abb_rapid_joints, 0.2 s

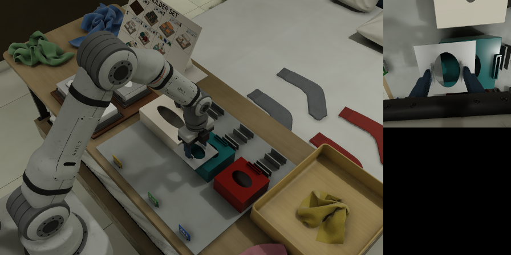R joints 0 33 112 -1 35 -90, 556 -1 117, 0 -1 -100, 100 1 0, 57. Torso joints 537. Camera 32 -579 1145, 43 49 -76, 76 -66 0
MoveAbsJ [0.0,33.2,111.6,-0.6,35.0,-90.3], vmax, fine, tool0;
g_MoveTo 57.1;
Set_torso [536.6];

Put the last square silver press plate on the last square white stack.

MoveAbsJ [-6.5,32.1,114.1,-0.1,33.6,-84.2], vmax, fine, tool0;
g_MoveTo 44.1;
